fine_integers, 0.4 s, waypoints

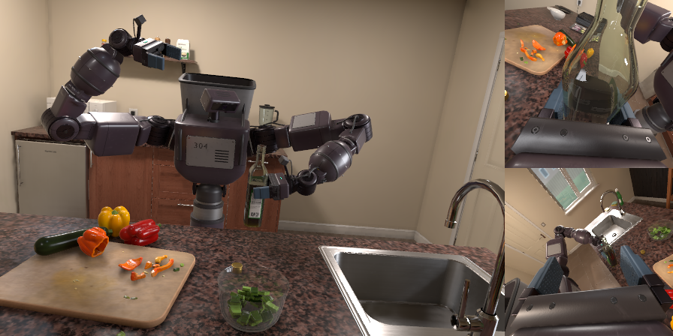R 423 -138 582, 28 94 -21, 86 -35 -38, 94. L 488 178 191, 6 -98 -18, -98 -9 17, 62. Camera 1602 85 514, -97 6 -22, 4 99 10
42260,-13814,58172,-17289,-8127,-10305,9400,48763,17775,19054,14726,-11562,10429,6162

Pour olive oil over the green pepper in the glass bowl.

42275,-13800,58143,-17293,-8123,-10300,9400,54641,17092,18200,15372,-9648,7927,5165
